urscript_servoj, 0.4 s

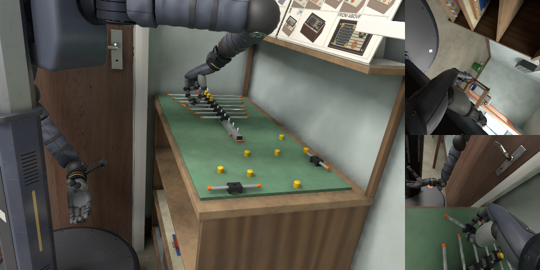R joints 91 59 -112 106 123 -52 -74, 428 -201 885, 0 0 -100, -20 98 0, 8, tips 15 30 124, 16 62 125, 7 45 64, -10 42 56, -21 42 51. L joints -6 4 -58 43 104 -70 12, 0 -103 621, -67 -57 48, 5 61 79, 96, tips 15 12 123, 21 -106 124, 4 -106 125, -13 -107 122, -28 -104 102. Torso joints 695. Base. Camera -488 -865 1217, 77 51 -38, 58 -81 9
servoj([1.5889, 1.0376, -1.9598, 1.8476, 2.1451, -0.9138, -1.2869]) # right
rq_move(234) # right
set_thumb([0.015, 0.030, 0.124]) # right
set_index([0.016, 0.062, 0.125]) # right
set_middle([0.007, 0.045, 0.064]) # right
set_ring([-0.010, 0.042, 0.056]) # right
set_little([-0.021, 0.042, 0.051]) # right
servoj([-0.1049, 0.0637, -1.0066, 0.7465, 1.8217, -1.2156, 0.2042]) # left
rq_move(0) # left
set_thumb([0.015, 0.012, 0.123]) # left
set_index([0.021, -0.106, 0.124]) # left
set_middle([0.004, -0.106, 0.125]) # left
set_ring([-0.013, -0.107, 0.122]) # left
set_little([-0.028, -0.104, 0.102]) # left
set_torso([0.695])
set_base([0.000, 0.000, 0.0000])

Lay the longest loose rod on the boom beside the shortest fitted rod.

servoj([1.5997, 1.2048, -1.9765, 1.8876, 2.0843, -0.8171, -1.1215]) # right
rq_move(255) # right
set_thumb([0.016, 0.047, 0.119]) # right
set_index([0.018, 0.046, 0.120]) # right
set_middle([0.007, 0.045, 0.063]) # right
set_ring([-0.011, 0.042, 0.056]) # right
set_base([0.000, 0.000, 0.0006])
